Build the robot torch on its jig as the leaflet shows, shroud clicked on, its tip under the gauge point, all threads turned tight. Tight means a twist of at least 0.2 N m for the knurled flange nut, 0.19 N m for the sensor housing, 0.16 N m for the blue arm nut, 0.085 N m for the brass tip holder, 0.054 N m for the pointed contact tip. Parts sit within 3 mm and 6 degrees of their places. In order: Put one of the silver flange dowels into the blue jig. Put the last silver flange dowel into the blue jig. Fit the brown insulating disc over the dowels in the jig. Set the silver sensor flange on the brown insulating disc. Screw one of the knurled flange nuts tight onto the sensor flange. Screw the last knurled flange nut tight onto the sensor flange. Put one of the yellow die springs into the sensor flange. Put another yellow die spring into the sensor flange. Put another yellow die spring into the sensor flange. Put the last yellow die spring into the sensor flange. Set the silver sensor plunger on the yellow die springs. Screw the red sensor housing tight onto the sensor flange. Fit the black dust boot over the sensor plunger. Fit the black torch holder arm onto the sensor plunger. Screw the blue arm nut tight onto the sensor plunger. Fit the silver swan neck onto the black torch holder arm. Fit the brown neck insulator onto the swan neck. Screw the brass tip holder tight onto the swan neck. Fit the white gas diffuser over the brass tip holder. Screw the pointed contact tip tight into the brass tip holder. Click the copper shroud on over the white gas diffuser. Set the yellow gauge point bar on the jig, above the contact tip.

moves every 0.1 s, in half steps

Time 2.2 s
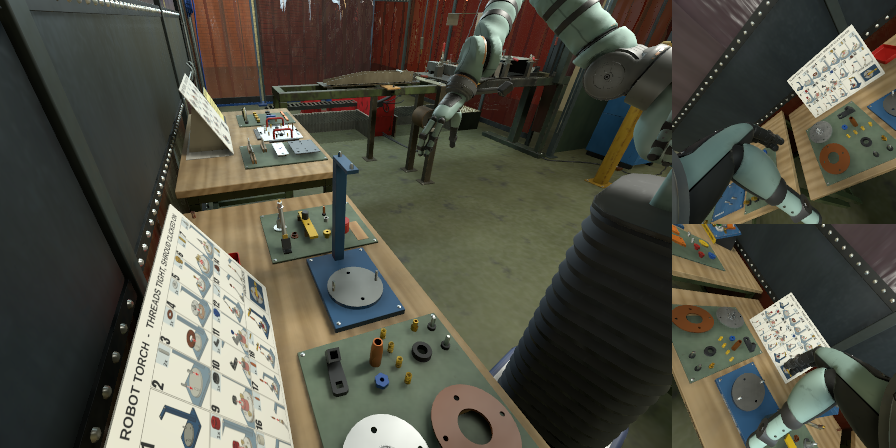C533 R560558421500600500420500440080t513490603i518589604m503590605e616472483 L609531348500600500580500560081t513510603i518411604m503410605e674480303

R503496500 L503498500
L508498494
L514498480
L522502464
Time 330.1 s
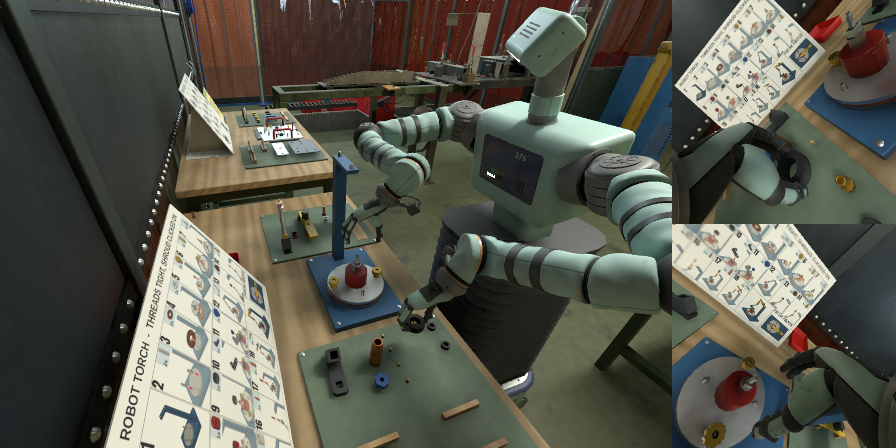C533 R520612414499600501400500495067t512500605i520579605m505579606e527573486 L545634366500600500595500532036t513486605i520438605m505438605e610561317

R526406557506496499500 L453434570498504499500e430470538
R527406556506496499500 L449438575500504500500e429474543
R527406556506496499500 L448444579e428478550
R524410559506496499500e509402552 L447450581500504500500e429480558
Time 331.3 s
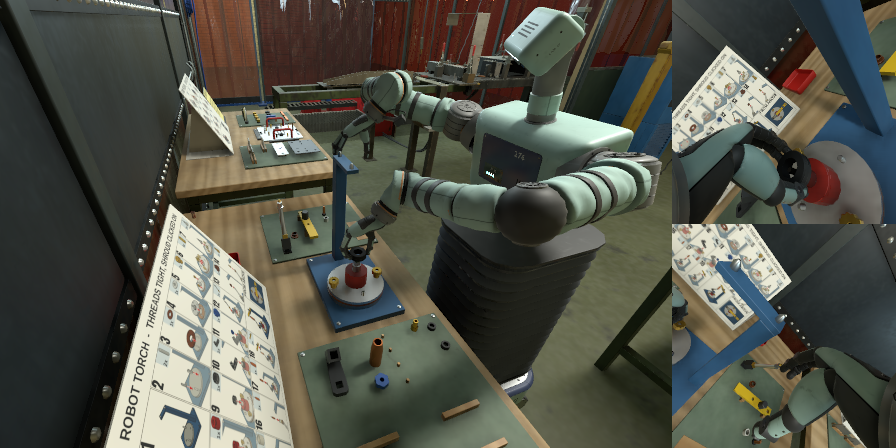C533 R510578460497599513402500480067t512500605i520579605m505579606e534549531 L517623406501600500597500526036t513486605i520438605m505438605e574557349

R400498511507492504500
R395498502507494504500 L503500497
R393500498506494502500e479548465
R394500496505492504500e477554453
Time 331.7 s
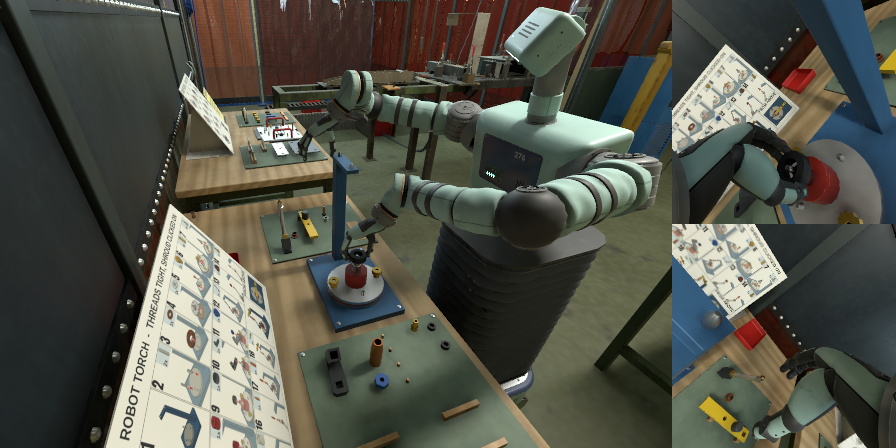C533 R489578461496598517403501476067t512500605i520579605m505579606e531558527 L517623406500600500597500526036t513486605i520438605m505438605e574558349

R396500498506492505500e479548447
R399508497506492505500
R406522495506492505500
R427552494506494505500
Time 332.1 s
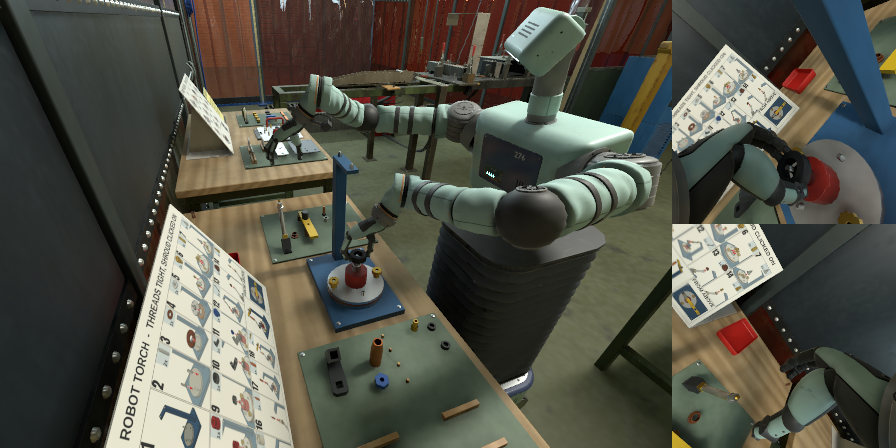C533 R464582461494597522405501469067t512500605i520579605m505579606e528566516 L517623406500600500597500526036t513486605i520438605m505438605e574558349

R453580495503494505500
R477596497502496504500
R494602498502498504500
R503596497500496503500
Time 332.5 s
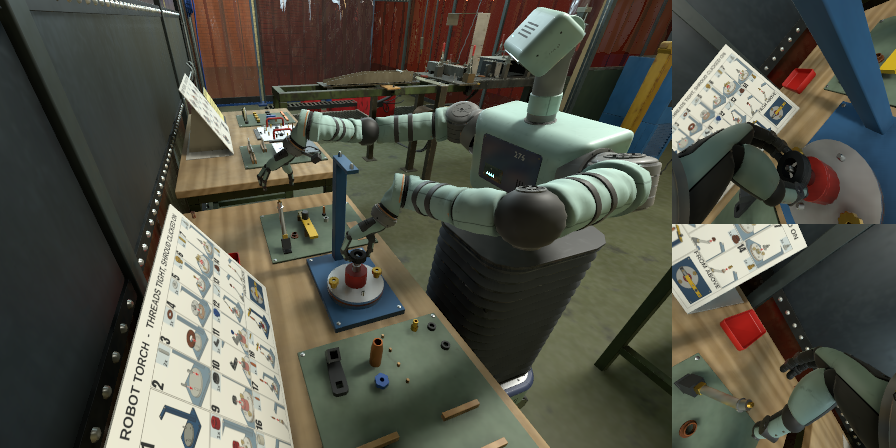C533 R459601460493597524405501467067t512500605i520579605m505579606e528576515 L517623406500600500597500526036t513486605i520438605m505438605e574558349

R505586497
R505566497502498501500
R504544498
R504522498
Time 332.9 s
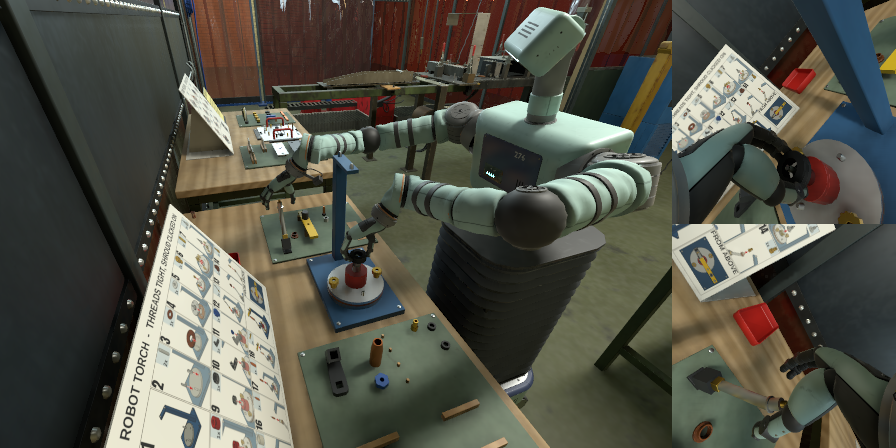C533 R459617460492597524406501465067t512500605i520579605m505579606e530584516 L517623406500600500597500526036t513486605i520438605m505438605e574558348

hold
hold
R503496500
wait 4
R504496498 L504496498
R504496495 L504496495
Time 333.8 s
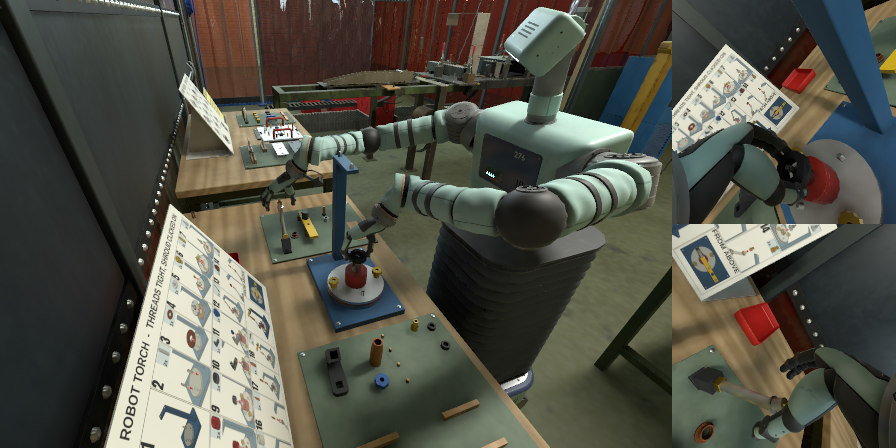C533 R459618460492597524406500465067t512500605i520579605m505579606e531585516 L517623406500600500597500526036t513486605i520438605m505438605e574558348

hold
hold
hold
Rt500503500i500496500m500496500 L503498500
Rt500508500i500491500m500491500 L501500498500500497500
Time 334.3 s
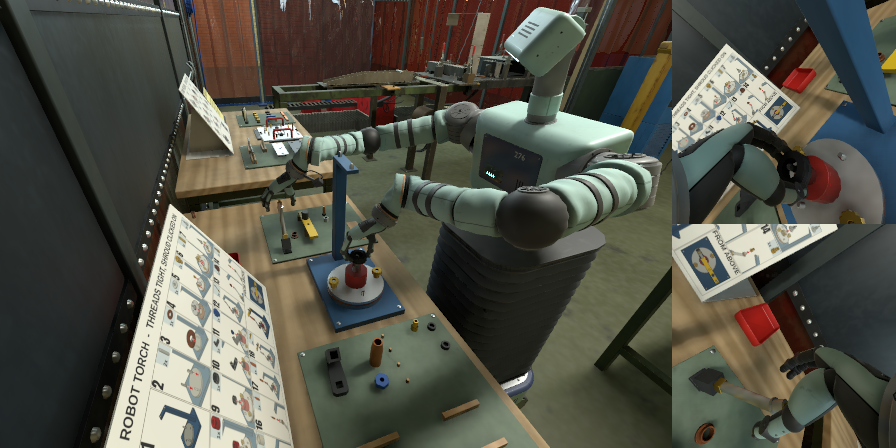C533 R459618460492597524406500465066t512500605i520578606m505578606e530585515 L517623405500600500597500526036t513486605i520438605m505438605e575558348

Rt500510500i500489500m500488500 L500500497
Rt500510500i500489500m500488500 L498500496500500497500
Rt500509500i500489500m500489500 L498502496
Rt500509500i500495500m500494500 L501504498501500498500
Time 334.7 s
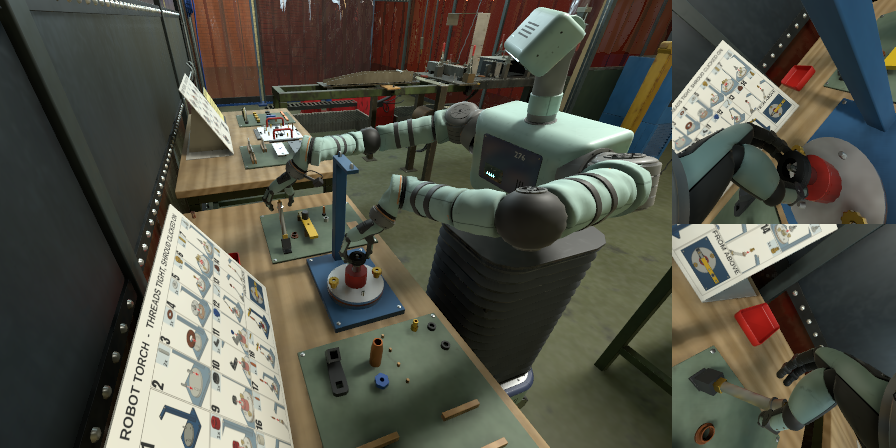C533 R459618460491597524406500465044t513510605i520566606m505566606e530585515 L516624405502600500597498526036t513486605i520438605m505438605e574558348

Rt500499500i500499500m500499500 L503506500
Rt500504499i499496499m500496499 L503506500
Ri500498500m500498500 L503506500
Rt500505499i500497500m500497499 L503506500
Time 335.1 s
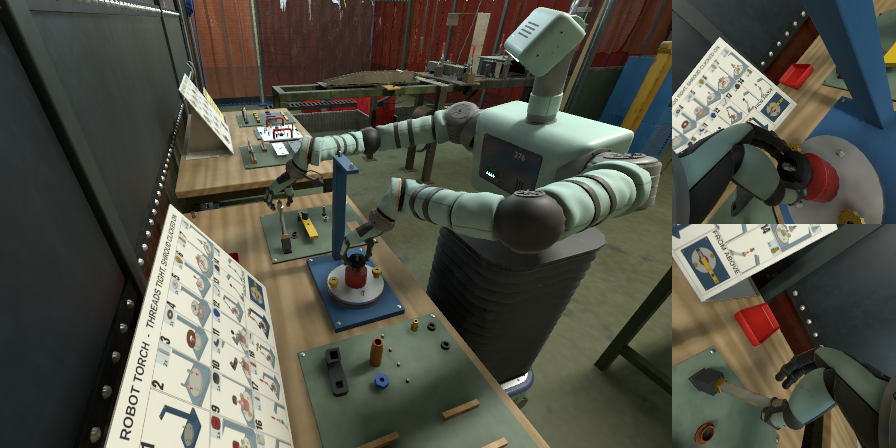C533 R459618460491597524406500465031t513516604i520560605m505560605e530585515 L516626405503600500597497526036t513486605i520438605m505438605e574560348

Rt500501500i500500501m500501500 L503508500
Rt500501500i499500500 L501508498
Ri500500499 L503508500m500508499
R503496500i500500499 L504512498
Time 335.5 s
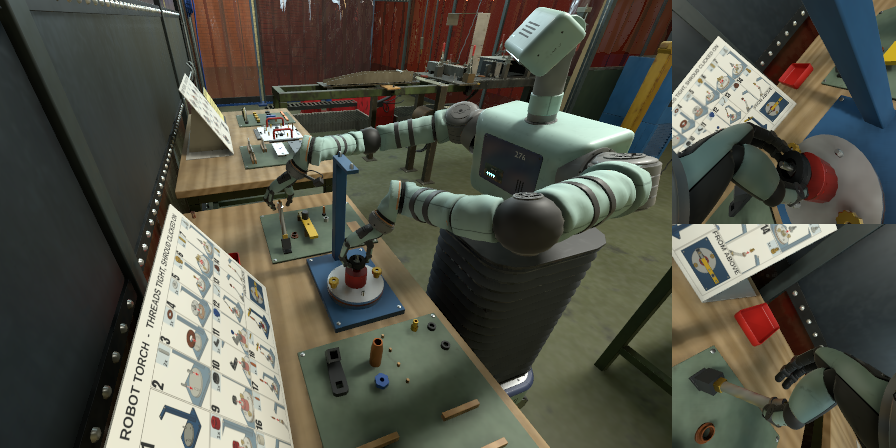C533 R459618460491597524406500465030t513518604i519560605m505561605e531585515 L516628405502600500597498526036t513487605i520438605m505439605e574561349

L501496498
L501494498
hold
R503496500
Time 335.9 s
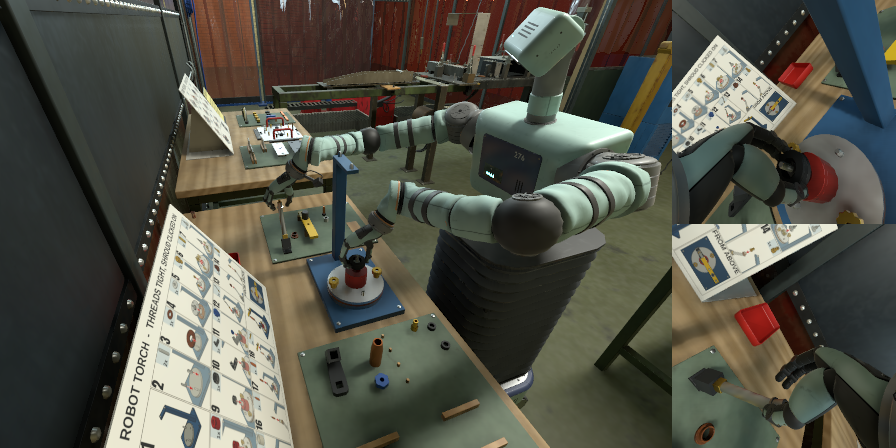C533 R459618460492597524406500465030t513518604i520560605m505561605e530585516 L516628405503600500597497526036t513486605i520438605m505439606e574561348

hold
hold
L503498500
L503500500
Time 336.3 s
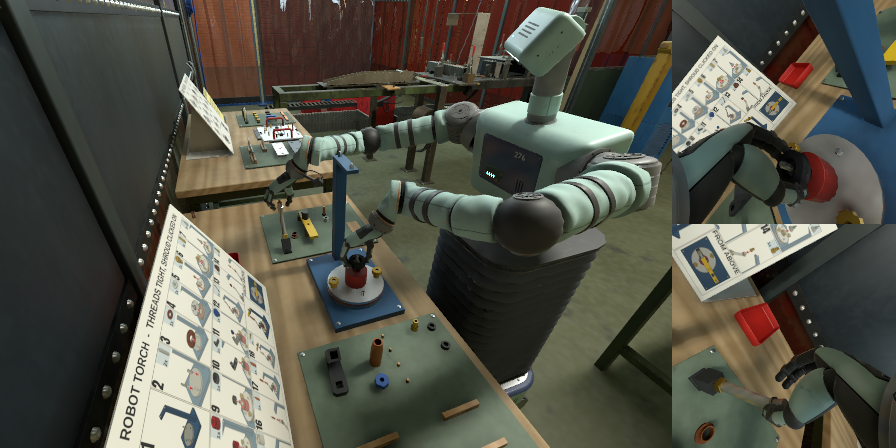C533 R459618460491597524406500465030t513518604i520560605m505561605e530585515 L516628405503600500597497526036t513486605i520438605m505439606e574561348

L503504500
L503506500
L503508500
L503508500
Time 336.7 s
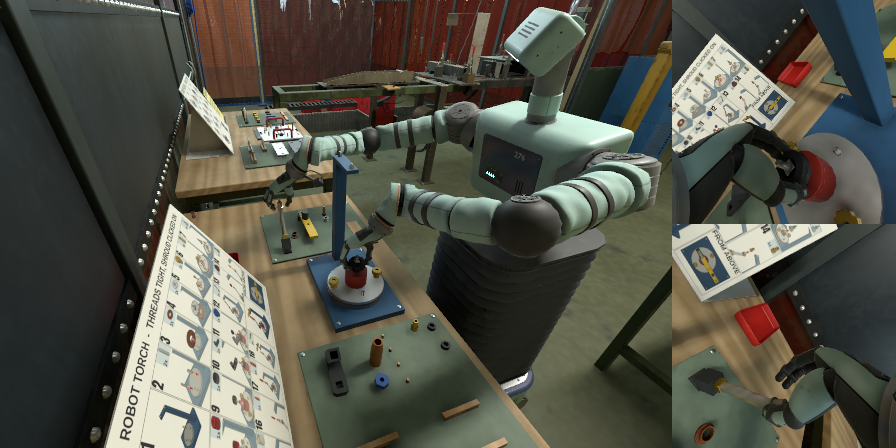C533 R459618460492597524406500465030t513518604i520560605m505561605e530585515 L516629405503600500597497526036t513486605i520438605m505439606e574562349

L503508500
L503508500
L503506500
hold
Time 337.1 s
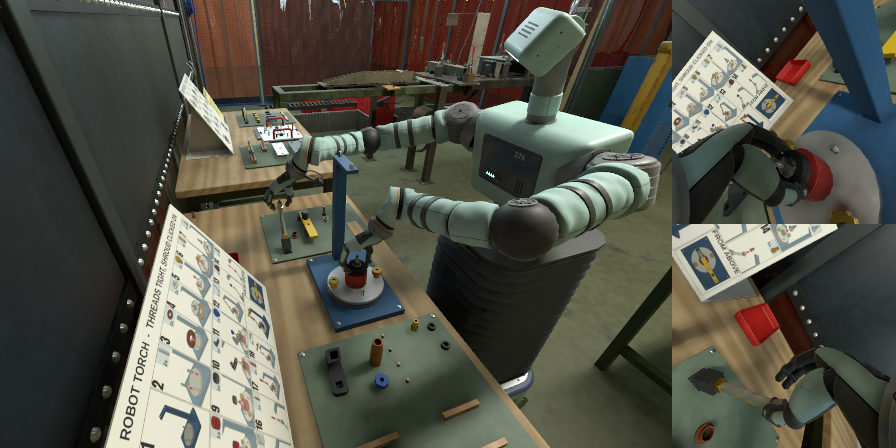C533 R459618460492597524406500465030t513518604i520560605m505561605e530585515 L516632405503600500597497526036t513486605i520438605m505439606e574564349

hold
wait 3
Lt501489498i499506499m500505498
Lt500498500i500501500m500501500
L503494500t500501500i500499500m500499500
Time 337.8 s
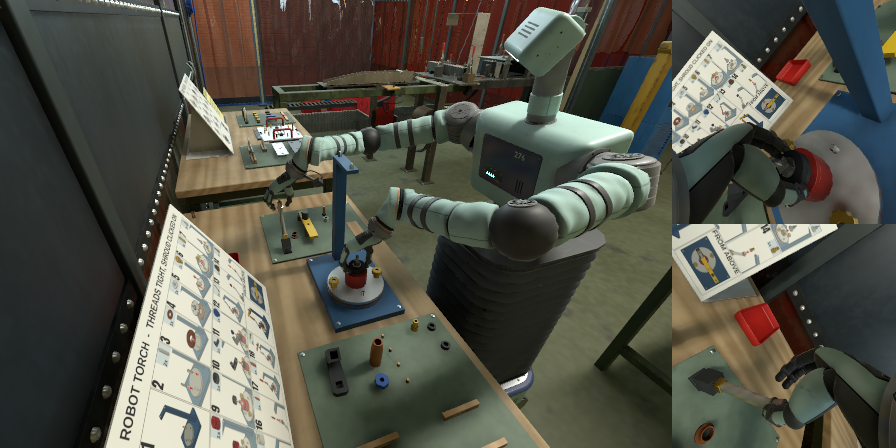C533 R459618460492597524406500465030t513518604i520560605m505561605e530585515 L516632405503600500597497526037t513488605i520437605m505438606e574564349

Lt500501500i500498500m500498500
Lt500502500i500498500m500498500
L501494498t500502500i500498500m500498500
L501480498t500507500i500493500m500491500
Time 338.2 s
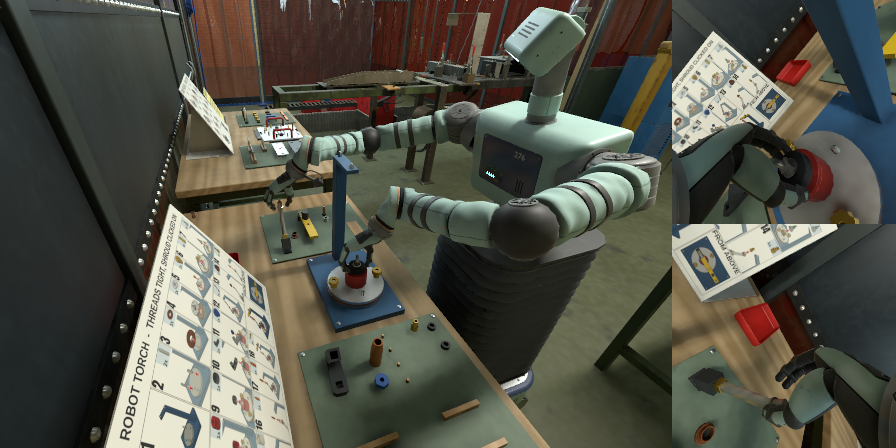C533 R459618460491597524406500465030t513518604i520560605m505561605e530585515 L516631405503600500597497526041t513489605i520435605m505436606e574563349

L502466494t500504500m500492500
L499460476
L494460451
L488474423499498502500t500499500
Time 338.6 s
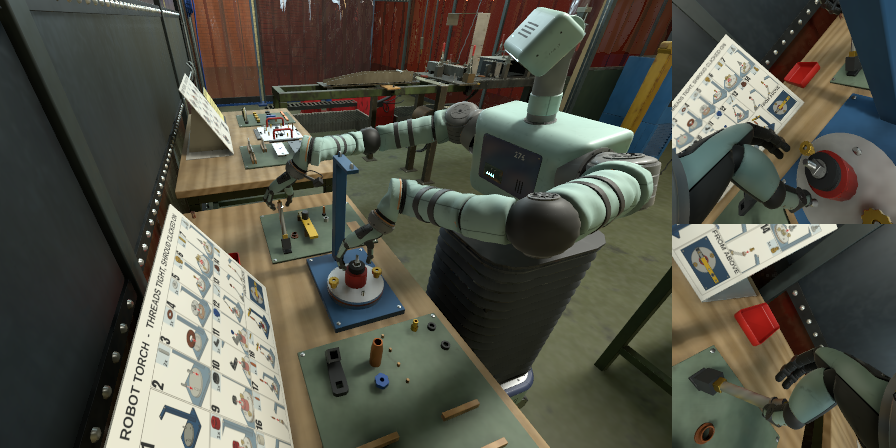C533 R459618460491597524406500465030t513518604i520560605m505561605e530585515 L515623397503600500597497526052t513493605i521429605m505428606e577559344

L483490404
L481498394500498503500
L481498394
L482504395499498502500e534504465
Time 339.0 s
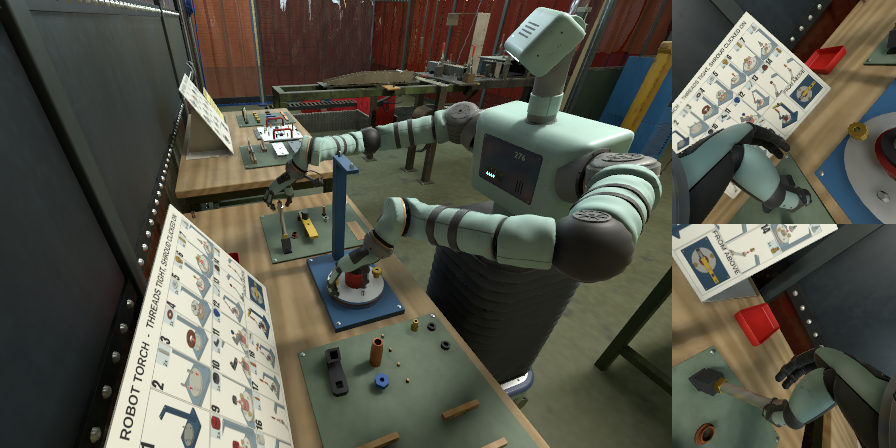C533 R459618459491597524406500465030t513518604i520560605m505561605e530585516 L510623374501600500596499527051t513492605i520429605m505428606e586559333

L481512397e530508473
L483528404499498502500e526522478
L485544410500498503500e517532486
L487556425500498503500e508538494
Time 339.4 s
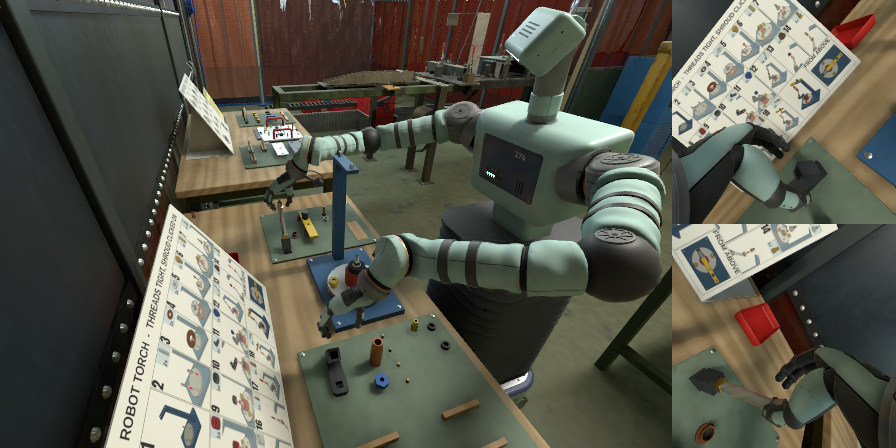C533 R459618460491597524406500465030t513518604i520560605m505561605e531585516 L506630355501600500596499528051t513492605i520429605m505428606e592563328

L490554443
L493544461499498502500
L497530475
L502512488
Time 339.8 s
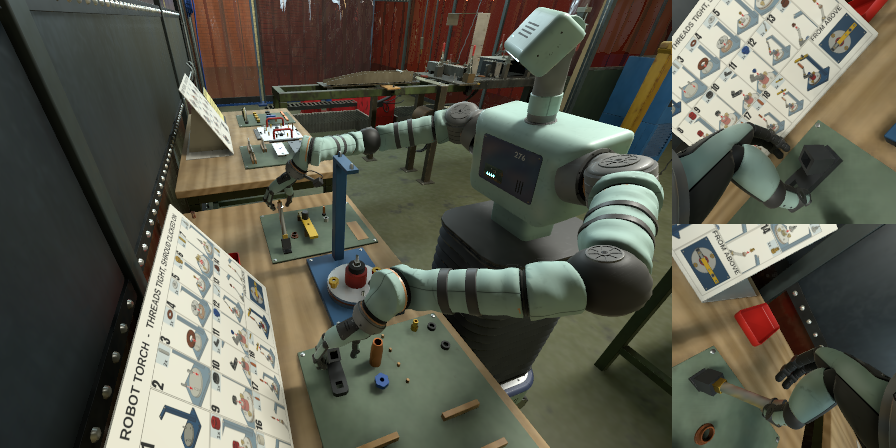C533 R459618459491597524406500465030t513518604i520560605m505561605e530585516 L504641344500600500596500529051t513492605i520429605m505428606e593569328

L501500498
hold
hold
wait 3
L502496504
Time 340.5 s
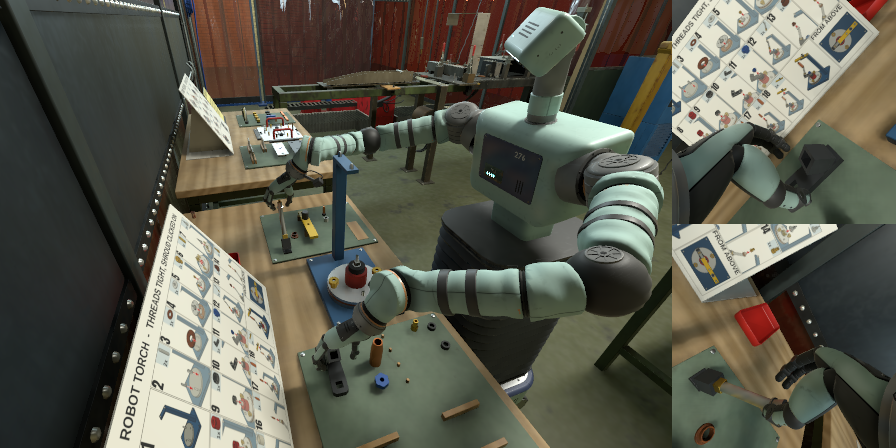C533 R459618459491597524406500465030t513518604i520560605m505561605e530585515 L504641344500600500596500529051t513492605i520429605m505428606e593570328

hold
hold
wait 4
L502508501500504500500t500496500i500504500m500505500
L500520500500506500500i499502500m500503499
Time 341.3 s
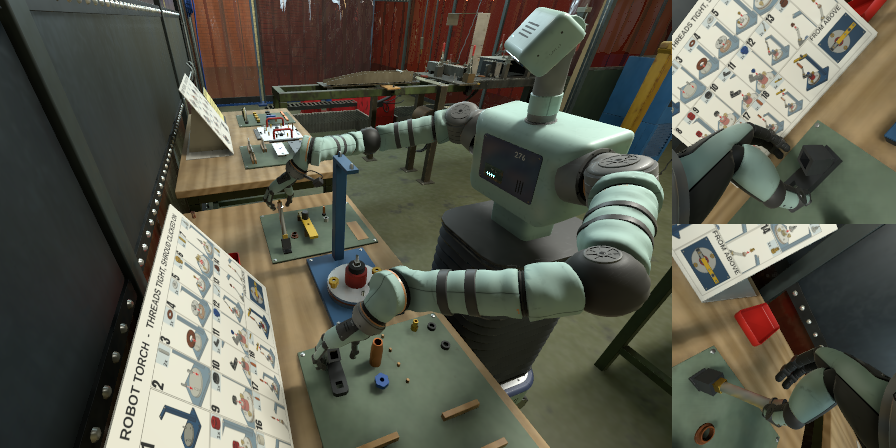C533 R459618459491597524406500465030t513518604i520560605m505561605e530585516 L504642345500600500596500528050t513492605i520429605m505429606e592570328

L501532498502506501500t500499500
L501540498502504501500t500499500i500501500m500502500
L500534500500502500500t500492499i500505499m500505499
L502524501t500498500i500501500m500501500
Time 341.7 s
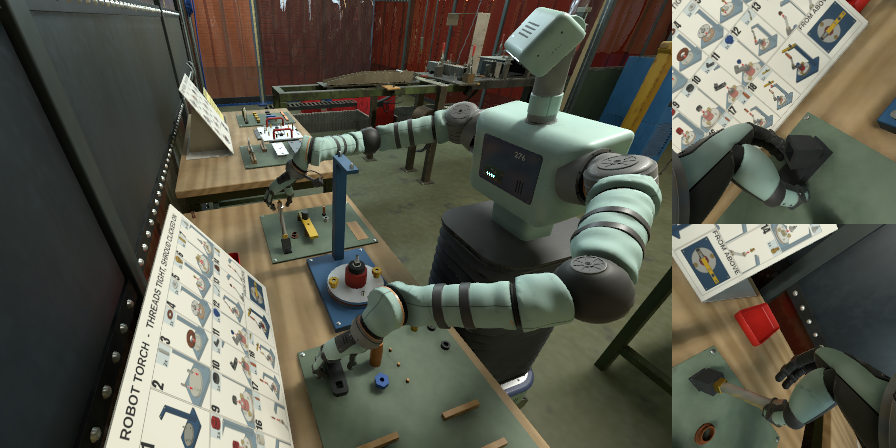C533 R459618459491597524406500465030t513518604i520560605m505561605e530585515 L504650344500600500597500525043t513488605i520432605m505433605e591575330

L504510501t500492499i500504500m500504499
Lt500503500i500499500m500498500
hold
L502498501
